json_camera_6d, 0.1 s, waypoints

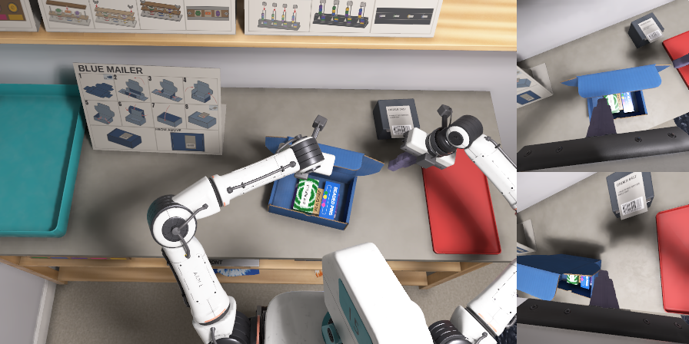R 375 -18 1241, -34 28 90, 89 41 21, 0. L 120 -20 1178, 8 6 99, 97 24 -10, 0. Base. Camera 2127, 1 -39 -92
{"right": {"position": [0.375, -0.018, 1.241], "rotation": [0.311, -0.867, 0.388, 0.887, 0.412, 0.209], "gripper": 0.000}, "left": {"position": [0.120, -0.020, 1.178], "rotation": [0.243, -0.969, 0.039, 0.966, 0.239, -0.095], "gripper": 0.000}, "base": [0.000, 0.000, 0.000]}

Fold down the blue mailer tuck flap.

{"right": {"position": [0.374, -0.018, 1.241], "rotation": [0.312, -0.867, 0.389, 0.887, 0.412, 0.208], "gripper": 0.000}, "left": {"position": [0.097, -0.028, 1.179], "rotation": [0.237, -0.970, 0.044, 0.969, 0.233, -0.084], "gripper": 0.000}, "base": [0.000, 0.000, 0.000]}
